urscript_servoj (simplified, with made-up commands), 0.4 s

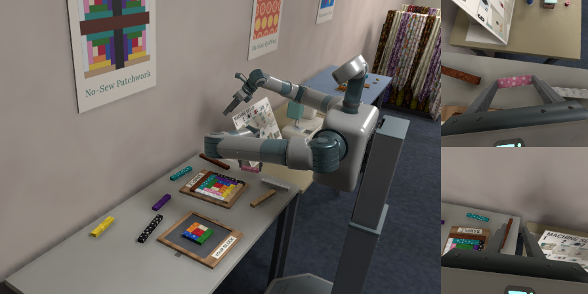R joints 77 43 -60 114 -123 97 60, 695 -240 313, 57 0 -82, -1 -100 0, 45. L joints 79 5 -103 99 -113 56 24, 512 -188 61, 9 -40 -91, -97 -23 0, 96. Torso joints 744. Base. Camera -167 1520 1106, 40 -79 -46, -87 -48 7
right: servoj([1.3400, 0.7567, -1.0526, 1.9915, -2.1497, 1.6910, 1.0454])
right: rq_move(166)
left: servoj([1.3833, 0.0913, -1.7897, 1.7353, -1.9660, 0.9775, 0.4103])
left: rq_move(63)
set_torso([0.744])
set_base([0.000, 0.000, 0.0000])

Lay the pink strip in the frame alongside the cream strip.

left: servoj([1.3847, 0.2066, -1.7682, 1.9480, -2.1564, 1.1362, 0.8833])
left: rq_move(75)
set_base([0.000, 0.000, -0.0002])
